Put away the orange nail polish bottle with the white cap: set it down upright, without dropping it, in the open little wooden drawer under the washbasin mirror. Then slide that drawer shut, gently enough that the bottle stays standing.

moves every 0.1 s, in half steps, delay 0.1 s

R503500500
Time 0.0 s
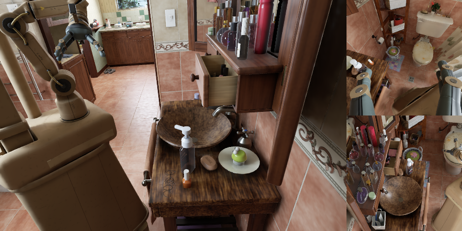C530 R428533407519559421405490470106t500437622i510562623m490562623e371510429

R507504498495492506500t500506500i500494500m500494500
R510510495488478516500t500512500i500489500m500489500
R515518492480462531500t500511500i500489500m500489500
R521528489472452548500t500510499i500490499m500490499
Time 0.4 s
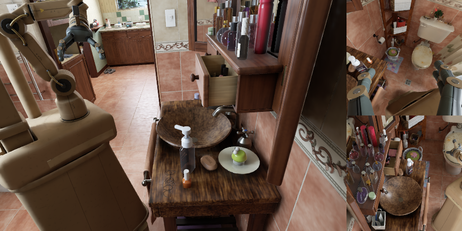C530 R429534406523556420411480460095t500445623i510554624m490554624e370511428

R526534486472448564500t500507499i500490499m500490499
R530536484475446572500t500506500i500489500m500489500
R533540484481446577500t500505500i500488500m500488500
R536542481488446581500t500506500i500488500m500488500
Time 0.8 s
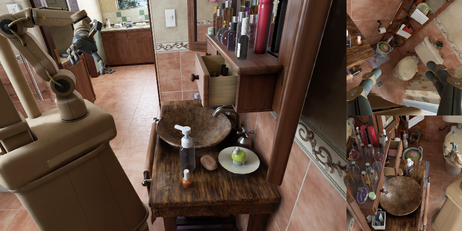C530 R435543403529554421463430439071t500454622i510540623m490540623e369510432

R539544478494444578500t500507500i500488500m500488500
R540548477498438574500t500508500i500488500m500488500
R540550474499430569500t500509500i500489500m500489500
R543552474497424562500t500509500i500495500m500495500
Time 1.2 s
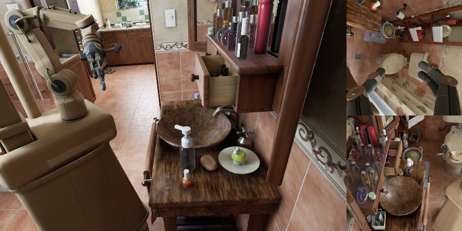C530 R444554397528568432536427442049t500463622i510527623m490527623e375508439

R546556474491420554500t500509500i500496500m500496500
R548560471485418549500t500511500
R550564469479416543500t500504499i500495499m500495499
R551566468473414538500t500512497i500488497m500488497
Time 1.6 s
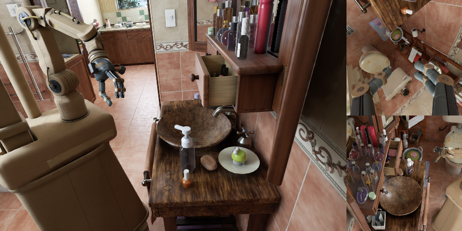C530 R454568391539574445585448489034t500474622i510523623m490523623e386507439

R552570467470414532500t500503500i500499500m500499500
R555574466470412527500t500509498i500496499m500496499
R558574463475414521500t500498501i500506501m500506501
R558574463482418514500i500504501m500504501
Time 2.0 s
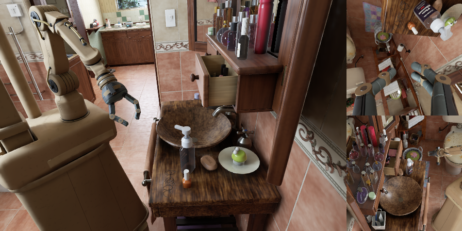C530 R466584384554574460579471555023t500481621i510518622m490518622e401508430

R556576462486418506500
R558576461489418501500
R556574459486422495500
R555576461481424488500
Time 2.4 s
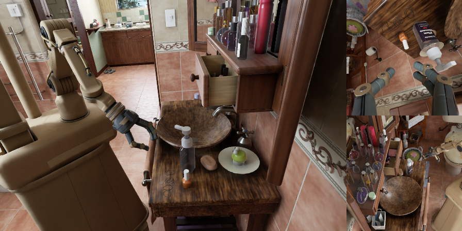C530 R477599377567573488539479590030t500477622i510522623m490522623e413517414

R552574464478432483500
R549568467475442480500
R540554474478458483500
R526536483485476487500
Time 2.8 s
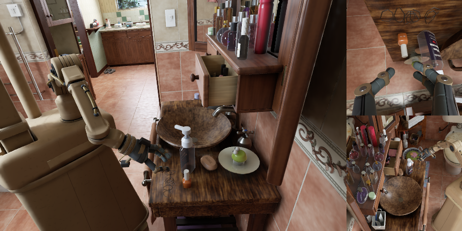C530 R489616370575564514486495599030t500477622i510522623m490522623e422545395

R515520489490490491500
hold
hold
hold
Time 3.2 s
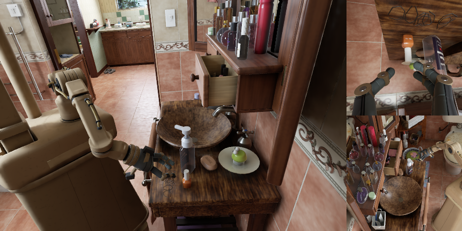C530 R491618368577562515481500598030t500477622i510522623m490522623e422549393

hold
R501500501
hold
R503500503
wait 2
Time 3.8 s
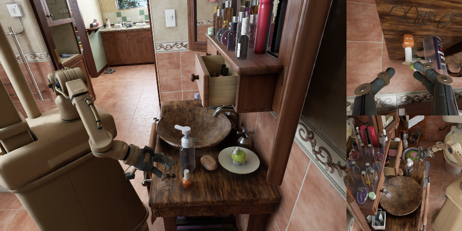C530 R491618368577562514482500598030t500477622i510522623m490522623e423549393

R503500503
R516508509501500496500
R528518517502500489500
R532524518502500489500
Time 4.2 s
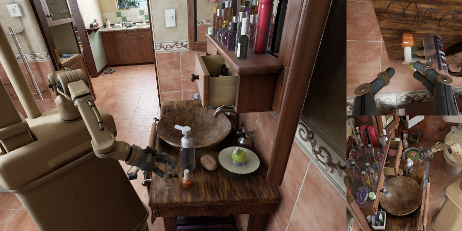C530 R493619369579559515482500598030t500477622i510522623m490522623e423551394

R530524514501500493500
R527522512500500494500
R523522507
R517520505
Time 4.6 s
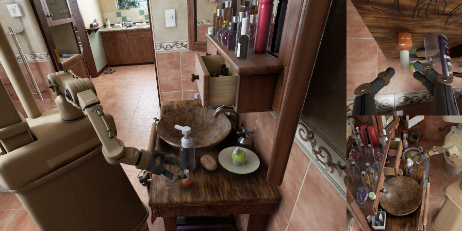C530 R500625372582555515482500598030t500477622i510522623m490522623e427560395

R514516505
R509508502
hold
hold
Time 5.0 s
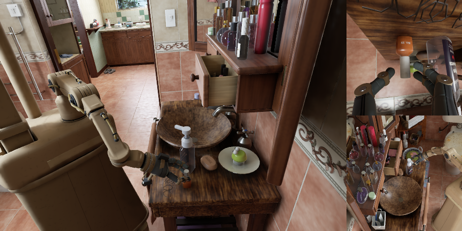C530 R502627372582555515482500598030t500477622i510522623m490522623e428563395

hold
Rt500504500i500495500m500495500
hold
Rt500504500i500495500m500495500
Rt500504500i500495500m500495500
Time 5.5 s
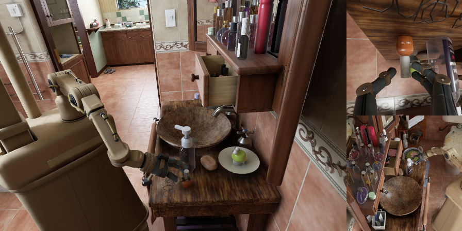C530 R502627372582555515482500598023t500480622i510518623m490518623e428563395

Rt500504500i500495500m500495500
Rt500504500i500495500m500495500
Rt500504500i500495500m500495500
Rt500504501i500495500m500495500
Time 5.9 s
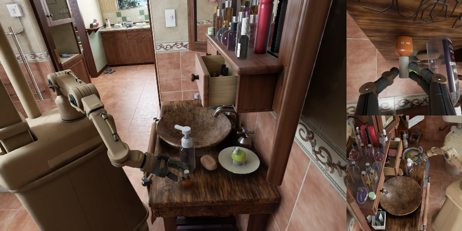C530 R502627372582555515482500598014t500484622i510513623m490513623e428563395

Rt500499500i500500499m500497500
Rt500503499i500497499m500497499
Rt500507497i500495498m500495498
Rt500508497i500494498
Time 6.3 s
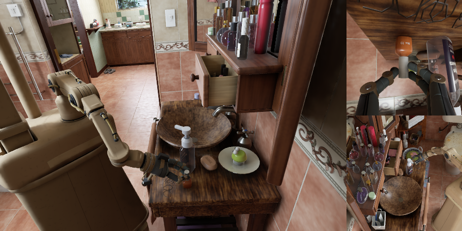C530 R502627372582555515482500598012t500485622i510512623m490511624e428563395

Rt500508497i500494498m500494498
hold
hold
R501496501i500494498
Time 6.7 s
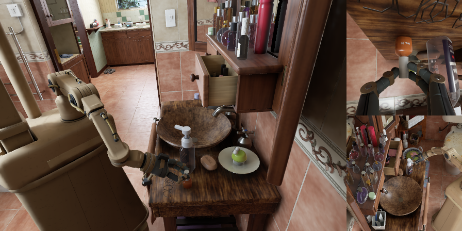C530 R502627372582555515482500598011t500486622i510512623m490511624e428563395

R501486501e500486500
R500470503e500472497
R500458503e499456499
R500450503e500450500
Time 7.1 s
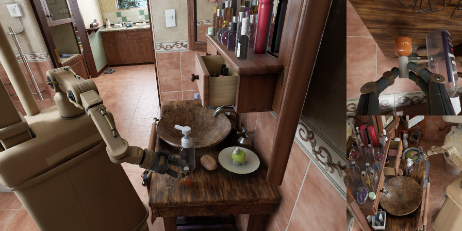C530 R502621372582555515482500598011t500486622i510511623m490511624e428557395

R500458503e500458500
R501468501e500468497
R501462501e500462497
R501456501e500456500
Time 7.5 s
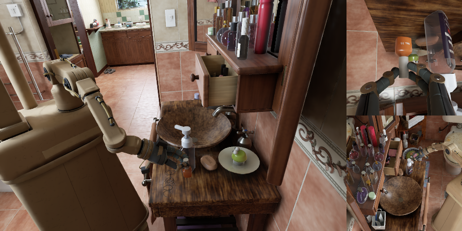C530 R502612372582555515482500598011t500486622i510511623m490511624e428548395

R500458503e500458497
R500460503e501460499
R501468501e500468500
R501482501
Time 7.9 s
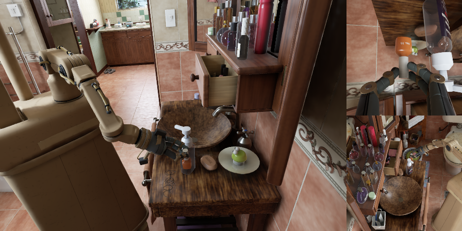C530 R502603372582555515482500598011t500486622i510511623m490511624e428539395

hold
hold
hold
hold
R502484504500508503500
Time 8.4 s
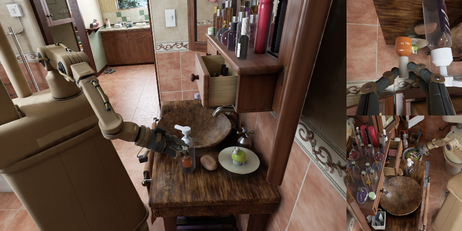C530 R502603372582555515482500598011t500486622i510511623m490511624e428539395

R502466504500518508500
R503442506495528512500
R502420510489534515500
R500410524485534516500
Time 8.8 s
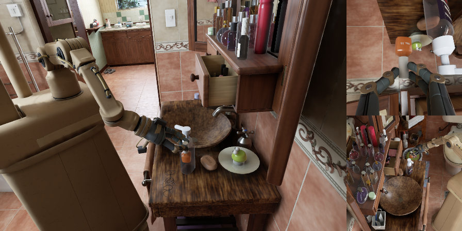C530 R503595372581559504495501600011t500486622i510511623m490511624e429526399

R500406538482532516500
R498410555482526516500
R496420570485520516500
R495432582491514516500
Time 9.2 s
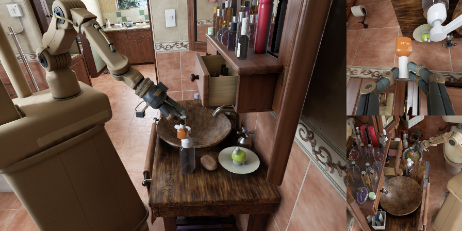C530 R502575380571567477518514597011t500486622i510511623m490511623e427503414

R495440588496510513500
R496444591502506513500
R494448592505502513500
R494446592509500508500
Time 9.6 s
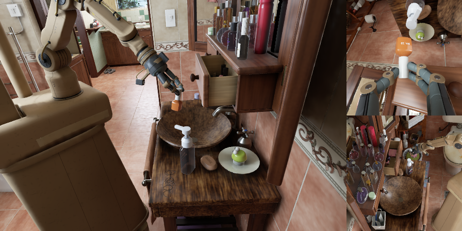C530 R500559400560574468525520595011t500486622i510511623m490511623e420491431

R497444589512498505500
R501442588513494504500i500495499m500494497
R508438583514492499500
R521430568512494492500
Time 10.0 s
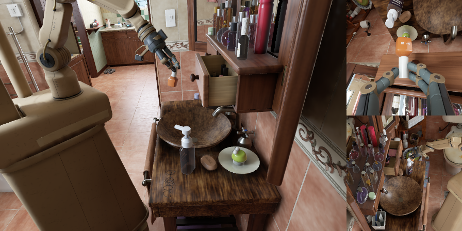C530 R498547420558578476523513597011t500486622i510512623m490510623e414488437

R538426554512496487500
R558432531512498481500
R573442510509500481500
R578462501505502483500
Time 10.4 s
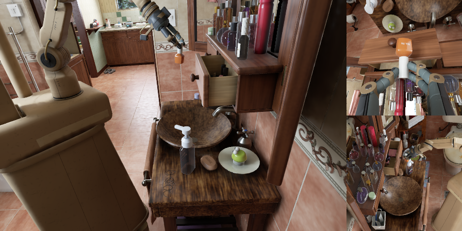C530 R507532430566574483522503598011t500486622i510512624m490510623e419490438

R579480499501502484500
R575494501499502486500
R568504500499500486500
R559514500498500490500
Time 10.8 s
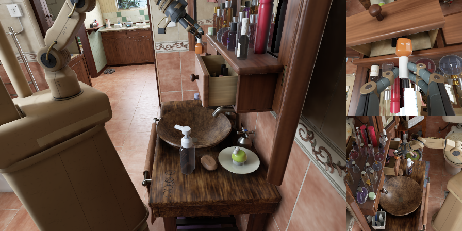C530 R524528430572567483523499597011t500486622i510511624m490510623e432501439

R547526499
R530532500
R514530499500500503500
R504518498
